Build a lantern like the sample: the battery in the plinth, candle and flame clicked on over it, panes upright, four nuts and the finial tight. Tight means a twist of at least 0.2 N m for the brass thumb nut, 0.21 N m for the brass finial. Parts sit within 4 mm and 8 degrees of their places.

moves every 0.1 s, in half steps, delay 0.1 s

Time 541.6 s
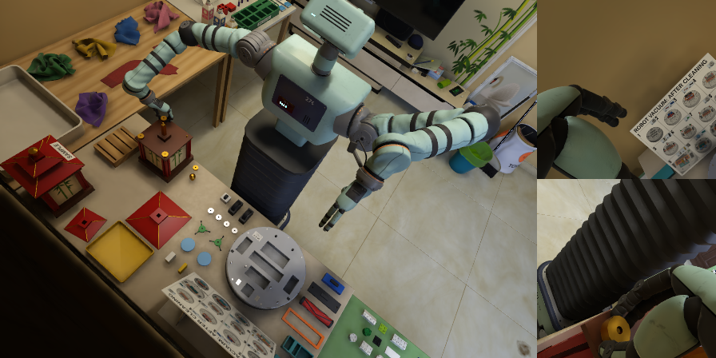C558 R448782475500600500599500484019t513523604i520554605m506555605e470707521 L580671330500600499561501579080t513510603i518411604m503410605e663623377

R502498499500542500500i499493498
R502498499500580500500
R502496499500596500500t501512497m499495498
R502496499500600500500t501513497
R502498499500600500500
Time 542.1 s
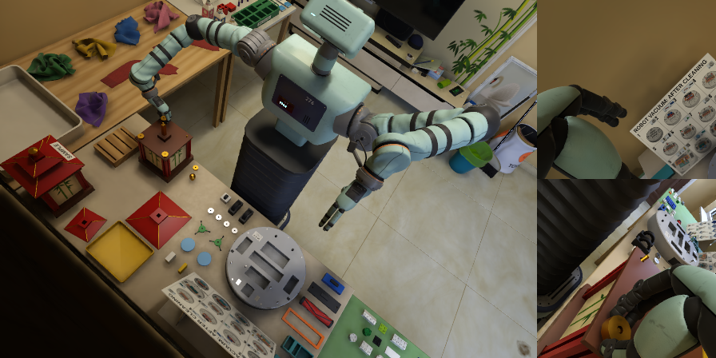C558 R448782475500600500565500424018t512523604i521553605m505555605e478704533 L580671330500600499561501579080t513510603i518411604m503410605e663623377

R500498500498598501500e545474552
R499498498498598501500
R499498498500594500500
R499498498498570501500
R499498498498544501500
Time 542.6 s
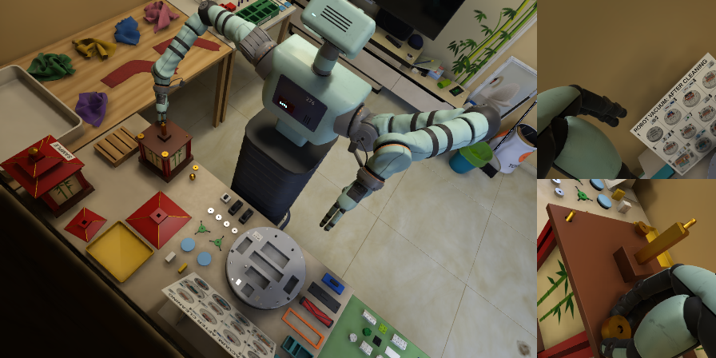C558 R448782475500600500484500401017t513524604i521553605m505555605e486694543 L581671330500600499561501579080t513510603i518411604m503410605e663623377

R497500499501534502500
R497500499501532502500e458444475
R502498496499530498500e505498504
R502498496499532498500e560560538
R499498498500554500500
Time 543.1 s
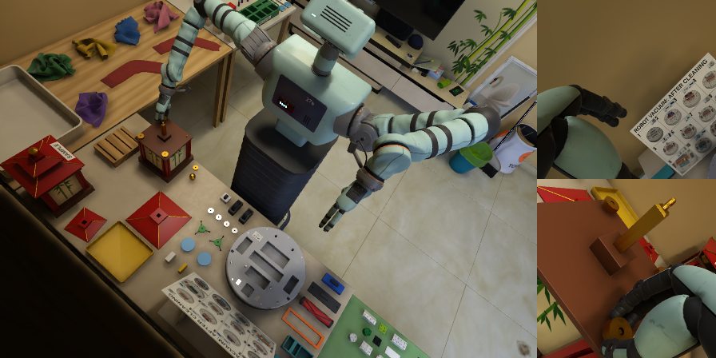C558 R449782475501600500455500411017t511523604i520552605m505554604e486691543 L580671330500600499561501579080t513510603i518411604m503410605e663623377

R498498501501582502500
R498498504501598502500t504514496i499496499
R498498501501602502500
R497498499503602501500
R497500499503598501500t501512496i498492497m500494498
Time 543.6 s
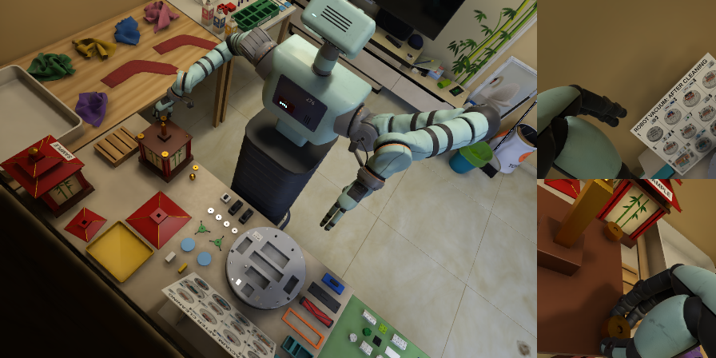C558 R448782475500600499402500478017t513524604i520553606m505555605e519732537 L581671330500600499561501579080t513510603i518411604m503410605e663623378

R498498501503566501500
R500498500503526501500
Ri499494498
hold
Rt501511497i499495499m500496499
